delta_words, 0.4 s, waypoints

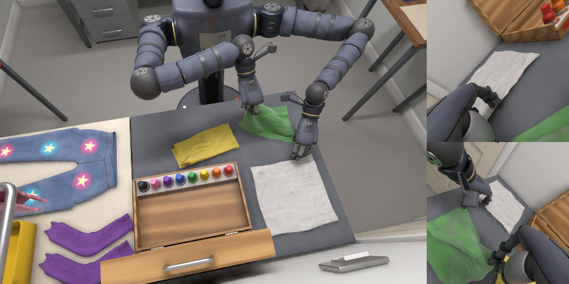R 132 736 485, -3 100 6, 38 6 -92, 0, tips 10 48 121, 23 47 125, 6 64 123, -10 43 56, -22 42 51. L 306 842 360, -3 99 -15, 20 15 97, 66, tips 15 -7 125, 23 -88 125, 7 -88 125, -9 -40 66, -22 -39 59. Base. Camera 863, -1 91 42, 100 1 0

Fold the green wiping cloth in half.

R right 3 down 3 near 7 tipnear 1t507510496i498490495m500498499r500500500l501499501 L right 9 down 1 near 14 tipaway 0 close 3t498498500r500500500l500500500 B500500500
